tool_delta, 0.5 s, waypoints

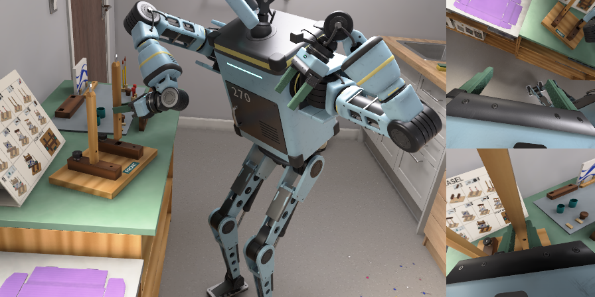R -295 573 1370, -90 34 29, 30 -1 95, 23. L 194 381 1078, -50 86 -8, -16 0 99, 110. Base. Camera 765, 4 45 89, 100 -8 0

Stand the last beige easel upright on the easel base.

R493499502500499500477 L500501500 B500500500
